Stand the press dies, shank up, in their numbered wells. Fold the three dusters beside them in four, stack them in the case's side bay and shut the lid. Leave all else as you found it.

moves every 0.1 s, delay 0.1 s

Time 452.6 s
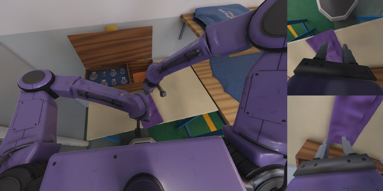C560 R509635334489599509435500424048e561518298 L498635292507600502403506525047e413569303 E494560

R510497494500480501500 L494497507501515498500
R509497494500479501500 L495498508502515498500
R508497493501479501500 L495498509503516498500
R508499492500479502503 L496499510503517498503e488511494
R507499490500480502500 L496499511504518498500
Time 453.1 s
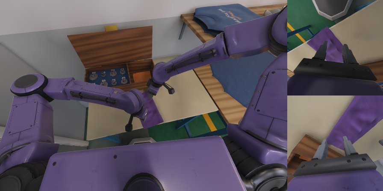C560 R513633332486599505460499409050e573521299 L496634295511599503411509545050e406571300 E494560

R505500490500480502500 L497499513505519498500
R504501489500480502500 L498500515505519498500
R503501489500479503503e523514502 L499500515505519498504
R502501488500479503500e523515502 L500501516505519498500
R502502487500479503500 L501501516506519498500
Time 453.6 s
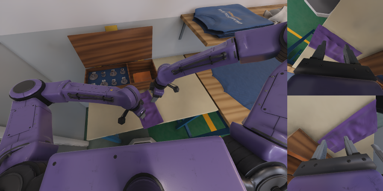C560 R516634327481598500494499400056e584525300 L494634301516599506431507572057e402575297 E494560

R501502487501480503500 L502501516505519498500e496511496
R501503487500480503504 L501501516505519498503e497511496
R501502488500481502500 L501501516505518498500e497511496
R501502490500483502500 L501501513505516499500e497508497
R501501492500487502500 L501500510504512499500
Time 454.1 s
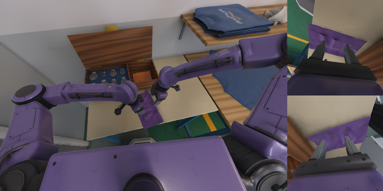C560 R516635321478597493526499403060e591531301 L495635309521597508455502589060e400580296 E494560

R501501494500492501500 L501500507502508499500
R501501496500496500500
hold
hold
hold
R499503500 L500504500
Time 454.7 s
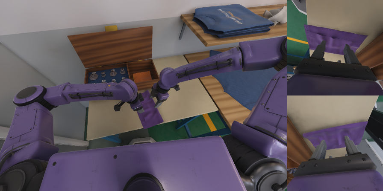C560 R516635319477597491536500407060e594533301 L495635311523597508464500593060e400582295 E494560

R498508499 L501508500
R497515498 L501515500
R497520498 L502520500501501500500
R496523498 L502523500e503515498
R496522498 L503522500e503516498
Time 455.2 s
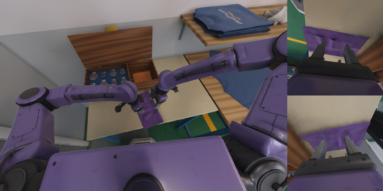C560 R516639318477597491536500407060e591535303 L496639311523597508464501593060e400584295 E494560

R497518498 L502518499
R499513499 L501513499
R500510499 L500510500
R500509500 L500510500
R499508500 L500509500
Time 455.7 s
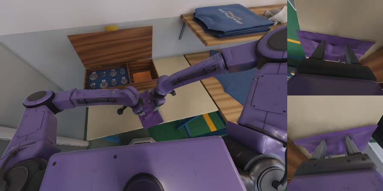C560 R514647318477597491536500407060e587537307 L496647311523597509465500594060e401589294 E494560

R499506500 L500506500
R500503500
hold
hold
R500502500500500501490 L500502501500500500490
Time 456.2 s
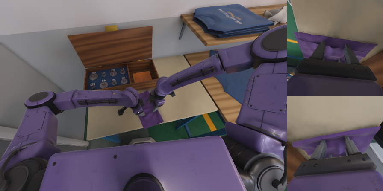C560 R514650318477597491536500407060e586538308 L497650311523597509464500593060e401590294 E494560

R501502500500500501490 L500502500500500500490
R501502500500500500490 L500502500500500500490
R501503501500500500490 L500502500500500500492
R500502501
L500502500500500500492
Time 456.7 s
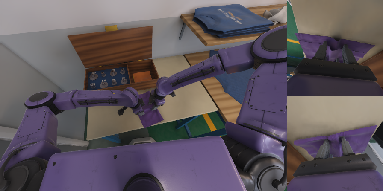C560 R514650318477597491536500407040e586538308 L497650311523597509464500593050e401590294 E494560

hold
R500502501500500500492 L500502501500500500490
L500502501500500500490
R500502501500500500490 L500502501500499501491
R500502501500500500490
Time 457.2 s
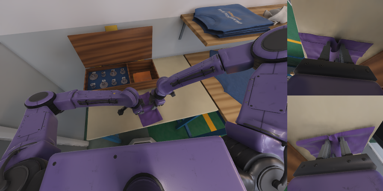C560 R514649318477597491536500407032e586538308 L497650311523597509465500593032e401590294 E494560

L500502501500500500500
hold
hold
hold
R500502501500500500490 L500502501500500500490
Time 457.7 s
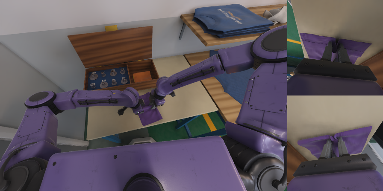C560 R514649318477597491536500407023e586538308 L497650311523597509464500593023e401589294 E494560

hold
hold
hold
R501502500500500500493 L500502500500500500494
R501502500500500500493 L500502500500500500494
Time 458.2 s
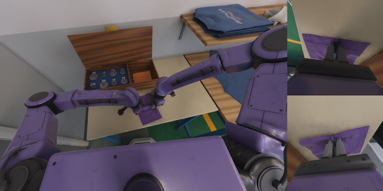C560 R514649318477597491536500407013e586538308 L497650311523597509464500593013e401589294 E494560

hold
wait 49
R501499500 L500499500
R501495500e506501498 L500495500
R500488500e509498495 L500487500
R500481500e510494493 L500480500500500500495
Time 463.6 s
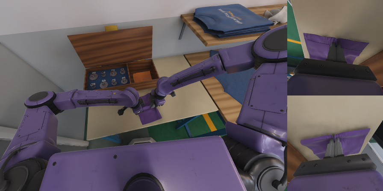C560 R514649318477597491536500407004e586538307 L497649311523597509464500593005e401589294 E494560

R500476500e509490491 L499476500e500489503
R500475501e510489490 L500475501e500488503
R500475501e509490489 L500474501e500487503
R501475502e509491489 L500474501e501485504
R501475501 L500474501e501486503
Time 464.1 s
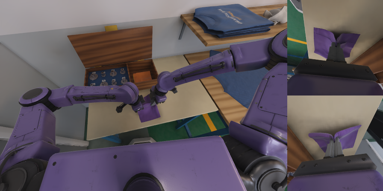C560 R514639318477597492536500407004e591535303 L497639311523597509464500593004e401584295 E494560

R501474502 L500475502
R501475503 L500475504
R501476506 L500476507
R501478509499501500500 L501478510499501501500
R502479512499502500500 L501479513499502501500
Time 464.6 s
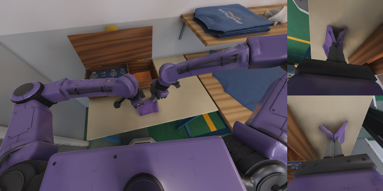C560 R515627319477597492536500407004e595531298 L497627313523597509464500593004e401577297 E494560

R503482515500503500500 L502481517500503500500e504494503
R503484517500504500500 L502484519500504500500
R503486518500505500500 L502486520500505500500
R503487519500505500500 L501487522500505500500
R503488519500505500500 L501488522500505500500
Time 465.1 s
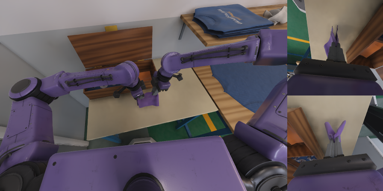C560 R515620325476597492532500405004e596529296 L498620319523597507468500595004e403573298 E494560

R503489519500505500500 L502489522500505500500e507499504
R503490518500505499500 L502490521500505500500e507499504
R502491516500504499500 L501491519500504500500e508501504
R502493512500503500500 L501493514e506500503
R501495508 L500495509501502500500e504498502
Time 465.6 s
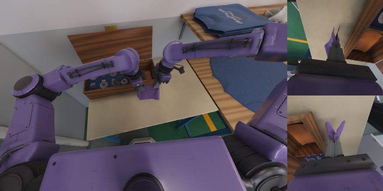C560 R517614334476597494523500403004e596528296 L499614330524597505477501597004e407572300 E494560

Le500499500
hold
hold
hold
L500500500
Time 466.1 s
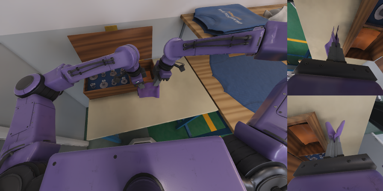C560 R517613336475597494522500402004e596529296 L499613332524597505478500598004e408572300 E494560

hold
hold
hold
hold
hold
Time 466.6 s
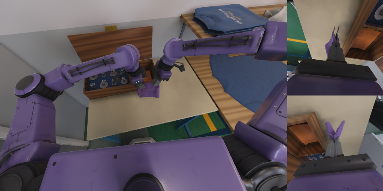C560 R517613336475597494522500402004e596529296 L499613332524597505478500598004e408572301 E494560

hold
hold
hold
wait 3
R500500502 L499500502
R499501505 L498501505
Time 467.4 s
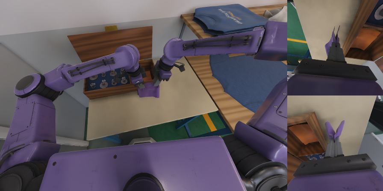C560 R517613336475597494522500402004e596529296 L499613332524597505478500598004e408572301 E494560

R498502511 L497502511
R497503515 L496503515
R496503518 L496503518
R496504518 L496504518
R496504519501501499500 L496504518e505507502
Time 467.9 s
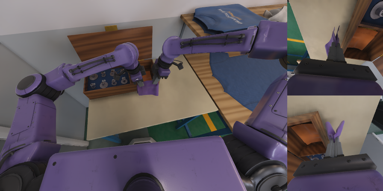C560 R516614341475597494522499402004e593530299 L498614337524597505478500598004e408572301 E494560

R496504519 L495503518
R496503519 L495503519
R496503518 L495503519
R496504518 L496504519
R496504519e492510510 L496504519
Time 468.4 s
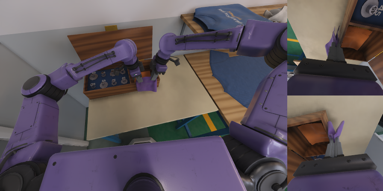C560 R514615350476597495521500402004e588532303 L496615346524597505478500598004e410574302 E494560

R496504519 L495504519
R496504519 L495504518
R496504518 L495504518e506504502
R497505518 L496505518e507506502
R497507518 L496506518e507505502
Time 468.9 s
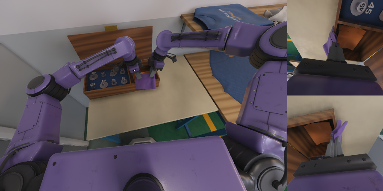C560 R512617357476597495521500402004e584536307 L494617353524597505478500598004e413575303 E494560

R497508518 L496508517e507505502
R496509517 L496509517e509505503
R496510516 L495510516
R497511515 L496511515
R497512515 L496512515
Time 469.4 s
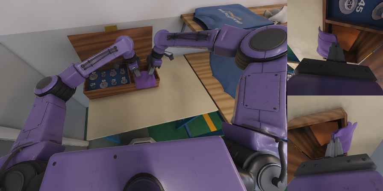C560 R511621365476597494521500402004e578541311 L492621361524597505478500598004e417578304 E494560

R497512515 L496512515
R497513515 L496513514
R497513514 L497513514
R497513514 L497514513
R498514513 L496514513
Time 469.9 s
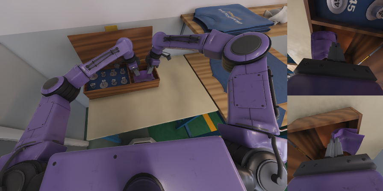C560 R509627373476597495521500402004e573547315 L491627369524597505478500598004e420580304 E494560

R498514513 L497514513
R498515512 L497514513e511509501
R498515512 L497514512
R498515512 L497515511
R498515512 L497515511
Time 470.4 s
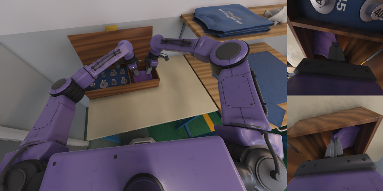C560 R508633379476597495521500402004e568553317 L489634375524597505478500598004e425583305 E494560

R498515510 L497515510
R498513509 L497513509
R499510507 L498510506
R500506505 L498506504
R500503502 L499503502
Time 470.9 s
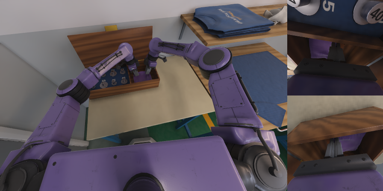C560 R507640383476597494521500402004e563560319 L488640379524597505478500598004e429584305 E494560

hold
hold
hold
hold
R500499504500499500518 L499498504500500500519
R499498508 L498497507
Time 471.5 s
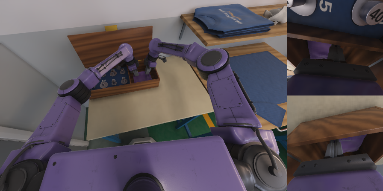C560 R506641384476597495521500402004e562561319 L488641380524597505478500598004e430585306 E494560

R498497511504500501500 L498497511504500501500
R497497513509501502500 L497497512508499502500
R496495514514502503500 L497495514513498503500
R496492515516502504500 L496492515516498504500e484501497
R497487511512502503500 L498488511513498503500
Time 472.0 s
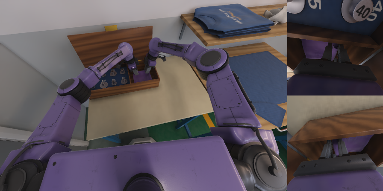C560 R506640388474597504521509403022e562560319 L487639384522597514477492597023e430583306 E494560

R499483506507501502500 L499484506
R500481501 L500482501503500500500
R501481497502500500503 L500480498502500500503
R504475489501500500500e516481494 L501475489501500500500
R507469481500500500503 L503469480499500500506
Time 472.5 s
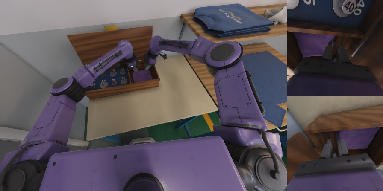C560 R505633391471595515519521404022e566553317 L486633387519595526476479595023e425581305 E494560

R510464475498500500500 L503464473e481487497
R511464473 L504464471e481487496
R510470478 L503470476499500500500e486489497
R507479484 L502479483
R504489492 L501489491
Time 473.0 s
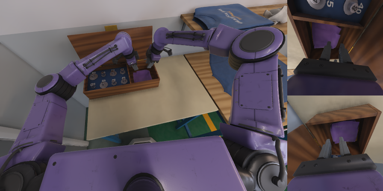C560 R509619383471595515519521404028e576541312 L487619378519595526476479595029e417575304 E494560

hold
hold
hold
R502498495499500500504 L497494503501500500503
R506497490499501500510 L492487506502500501505
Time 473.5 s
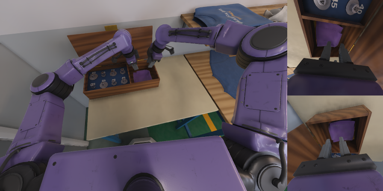C560 R510615379472595514519520404028e578539310 L488615374519595525476480595029e417574304 E494560

R511494482498502501500 L484475511505500503500
R515492476498503502506 L479467514507500505503e493486497
R519490472497504502500 L474460517509500505500e492484497
R520489470497504502507 L473458518510500505503e494484498
R520489469497504501500 L472456519510500505500e492482496
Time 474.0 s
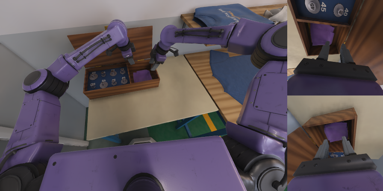C560 R514613373470595513516518403044e586535306 L482606379516594531477473594037e415569303 E494560

R520490468497504501506 L472457519510499506503e494482496
R521490468496504502500 L472456520510499506500e497482497
R522493467496504502511 L472458520510499506500e499484498
R524494465496504502500 L474461522508500505500e503485499
R526496463496504502512 L475464524506500504503e507485500
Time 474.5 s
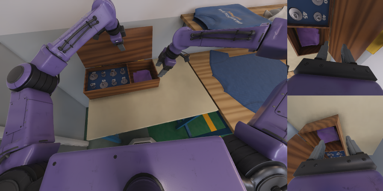C560 R524608359469594511509514401068e599530295 L469586388508589545479457588043e412561302 E494560

R528499459496504502500 L477469525e514486503
R530501458497503502510 L479472525e518487503
R528503460497503502500 L483476524e522487504
R525504465497502502504 L485480522e524488503
R519504474497502502500 L489485517
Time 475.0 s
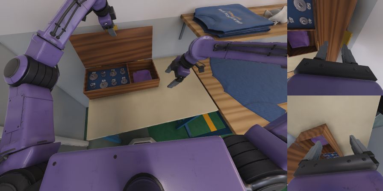C560 R537607339465593509502510400090e615533280 L458570400504586551481451585046e419554303 E494560

R513503482e519520483 L492491511
R507501491e511514492
L497499502
R500500499
hold
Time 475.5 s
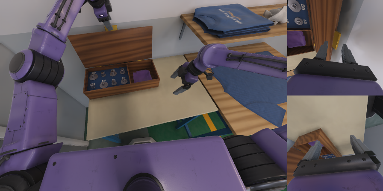C560 R542608332463593507500507400094e623540272 L454566404504586551481451585046e425551304 E494560

hold
L501504502
L501507505
L500512507
L499515509501500500497
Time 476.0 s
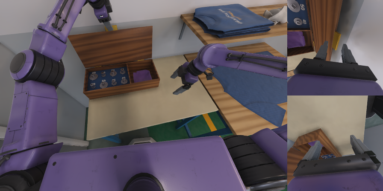C560 R542608332464593507500507400094e623540272 L454567405504586551481451585046e425552304 E494560

L498516509
L498515508500500500494
L498512507500500500500
L499510505
hold
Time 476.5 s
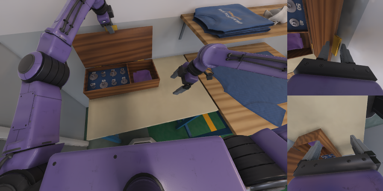C560 R542608332464593507500507400094e623540272 L454574409504586551481450585036e428554305 E494560

L500503499500500500496
L500500496
L501499492501500500500
L502497489
L503496486501500500496e481505497
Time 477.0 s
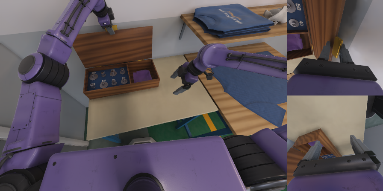C560 R542609332464593507500507400094e623540272 L454575408504586552481450584033e425555305 E494560

L503497484501500501500
L504497482501499501500
L504498481501499501500
L505499480501500501500
L505499480502500501500
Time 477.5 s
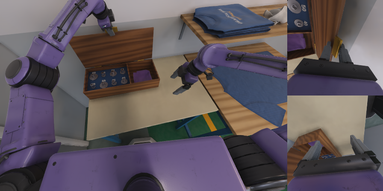C560 R542609332464593507500507400094e623540272 L455574402502584553481448583029e416556303 E494560

L505500480503500501495e481504493
L504500481e484505494
L503501483502500501500
L503500487
L502501491501500500500
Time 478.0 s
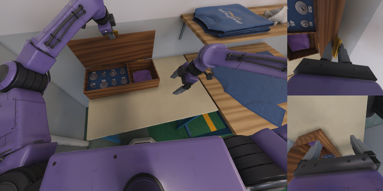C560 R542609332464593507500507400094e623540272 L457574392501582557482444581024e408558300 E494560

L501500495
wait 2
L500500500
hold
L500500499
L501501495501500501500
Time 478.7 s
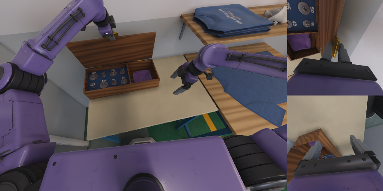C560 R542609332464593507500507400094e623540272 L458574390501582558482443580024e406558299 E494560

L502502490502500501500
L503503484503500501500
L504503480503499501500
L505505476504499501500e486502492
L506508473504499502500e485504491
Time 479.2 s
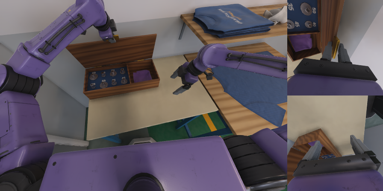C560 R542609332464593507500507400094e623540272 L459575385499580560482441579024e402558296 E494560

L507511471505500502500e485506491
L507513470505500502500e485504490
L507515470506500502500e485505490
L506516471506499502500e487505491
L506518472506499502500e489505492
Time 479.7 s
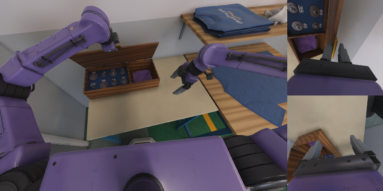C560 R542608332464593507500507400094e623540272 L462580372497575567484434573024e395560292 E494560

L506520473506499502500e492507494
L506521474506500502500
L506523475506500502500
L505523477506500502500
L505525478506499502500
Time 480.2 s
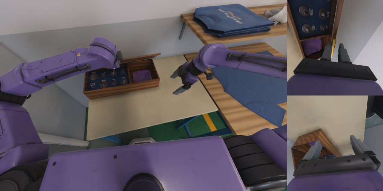C560 R542608332464593507500507400094e623540272 L465589360494567574485426566024e391563289 E494560

L504526480506499502500e497513499
L504528481506499502500e500516501
L504529483506499502500
L504530485506499502500
L503529487505500502500
